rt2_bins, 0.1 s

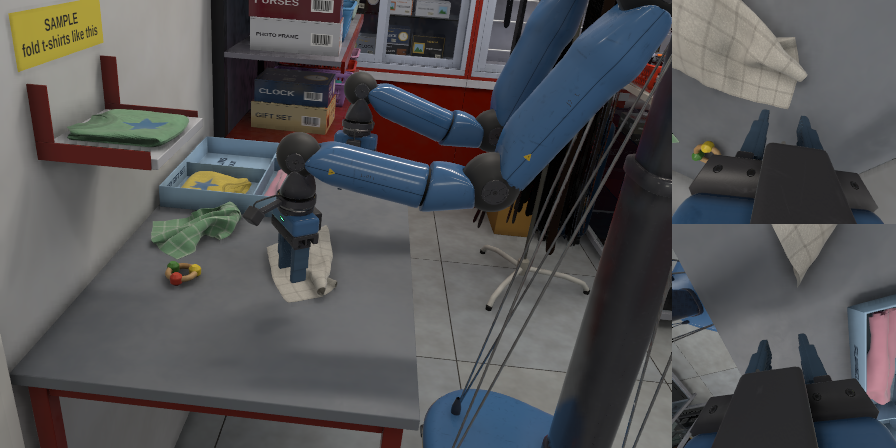R 495 -160 923, 1 10 -99, 100 -9 0, 40. L 581 199 892, 2 -4 -100, -55 83 -4, 41. Base. Camera 457 1141 1443, 5 -90 -43, -99 -8 7

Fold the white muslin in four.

0 128 128 128 128 128 128 145 129 124 123 130 130 123 143 128 128 128
